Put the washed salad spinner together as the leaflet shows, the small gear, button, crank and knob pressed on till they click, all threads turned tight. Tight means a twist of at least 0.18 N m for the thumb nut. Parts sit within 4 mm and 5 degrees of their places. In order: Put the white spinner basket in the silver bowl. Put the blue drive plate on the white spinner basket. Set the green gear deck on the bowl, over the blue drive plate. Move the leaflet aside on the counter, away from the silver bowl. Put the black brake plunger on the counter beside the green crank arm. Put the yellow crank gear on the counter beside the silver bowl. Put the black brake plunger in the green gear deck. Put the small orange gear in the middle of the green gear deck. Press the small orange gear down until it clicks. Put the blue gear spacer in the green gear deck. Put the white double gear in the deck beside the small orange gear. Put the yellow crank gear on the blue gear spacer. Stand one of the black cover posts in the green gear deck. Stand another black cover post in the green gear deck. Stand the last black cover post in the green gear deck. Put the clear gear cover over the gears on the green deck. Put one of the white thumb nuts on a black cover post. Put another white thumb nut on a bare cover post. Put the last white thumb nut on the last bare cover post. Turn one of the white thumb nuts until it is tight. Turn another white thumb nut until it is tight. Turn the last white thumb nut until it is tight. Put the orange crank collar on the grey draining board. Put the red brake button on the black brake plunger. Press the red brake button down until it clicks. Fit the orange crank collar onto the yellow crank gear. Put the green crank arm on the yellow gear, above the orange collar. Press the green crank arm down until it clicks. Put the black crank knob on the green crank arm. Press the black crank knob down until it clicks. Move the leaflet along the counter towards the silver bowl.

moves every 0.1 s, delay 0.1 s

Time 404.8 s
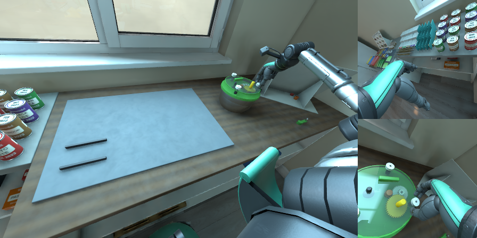C544 R613570406501600504527496596034t515523624i524571625m506572625r490539564l478540558e610536296 L368557233499600500590501457096t515512623i521394624m504394625r487393622l472396602e402572167 E465535

R500499500r500501502
R499493499
R498486497
R494485488
R490489477
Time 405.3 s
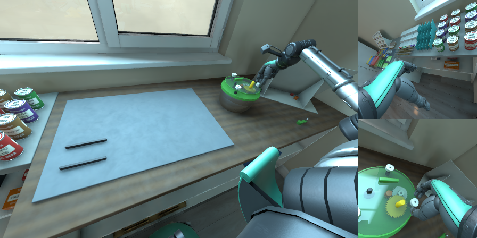C544 R612567405501600504527496596034t515523624i524571625m506572625r490540566l479539559e610535296 L368557233499600500590501457096t515512623i521394624m504394625r487393622l472396602e402572166 E465535

R486494467
R483497461e512518470
R481500457
R480501456
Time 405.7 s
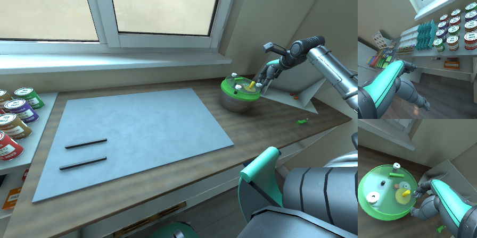C544 R607564393502600505527495596034t515523624i524571625m506572625r490540566l479539559e615540286 L368557233499600500590501457096t515512623i521394624m504394625r487393622l472396602e402572167 E465535

R482503459
R485504464
R488507473
R491509481e501508486
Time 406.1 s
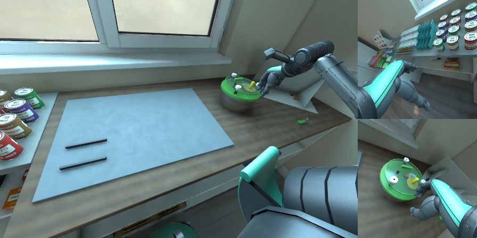C544 R600565377502600505527495596034t515523624i524571625m506572625r490540566l479539559e618546273 L368557233499600500590501457096t515512623i521394624m504394625r487393622l472396602e402572167 E465535

R495507490e500506493
Re500502498
hold
hold
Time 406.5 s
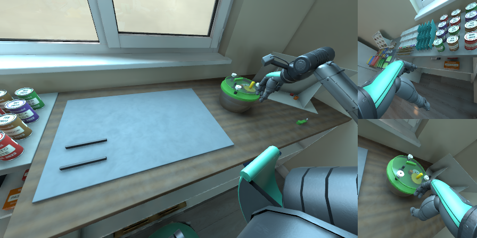C544 R598568371502600504527496596034t515523624i524571625m506572625r490540566l479539559e618548269 L368557233499600500590501457096t515512623i521394624m504394625r487393622l472396602e402572167 E465535

hold
B499497500
B498491500
B497485500
B496478500
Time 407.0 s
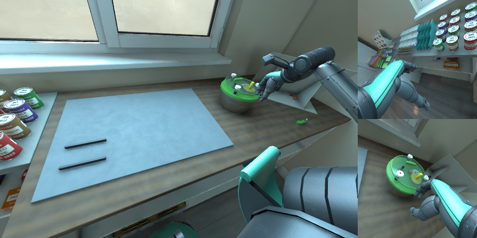C544 R598567372502600504527496596034t515523624i524571625m506572625r490540566l479539559e619548270 L368557233500600500590500457096t515512623i521394624m504394625r487393622l472396602e403572167 E465535

B495472500
B494466500
B492462500
B491456500
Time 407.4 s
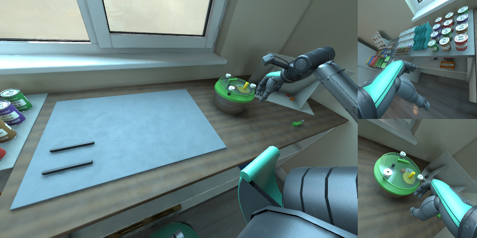C544 R598568372502600504527496596034t515523624i524571625m506572625r490540566l479539559e619548270 L368557233500600500590501457096t515512623i521394624m504394625r487393622l472396602e402572167 E465535

B491452501
B490449501
B489447500
B489444500
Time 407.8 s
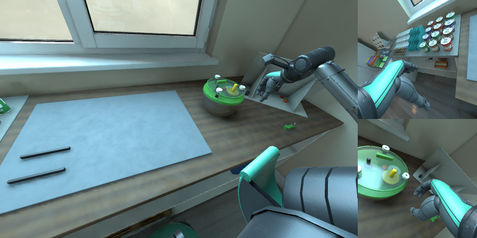C544 R598568371501600504527496596034t515523624i524571625m506572625r490540566l479539559e618548269 L368557233499600500590501457096t515512623i521394624m504394625r487393622l472396602e402572166 E465535

B489443500
B489443500
B489443500
B489444501
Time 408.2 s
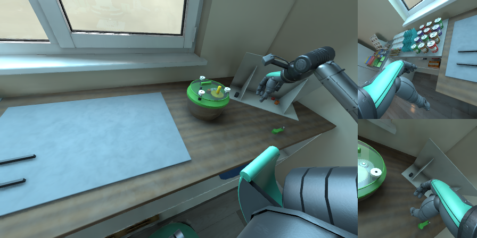C544 R598568371501600504527496596034t515523624i524571625m506572625r490540566l479539559e618548269 L368557233499600500590501457096t515512623i521394624m504394625r487393622l472396602e401572166 E465535

B489446501
B490449500
B491453500
B492457500
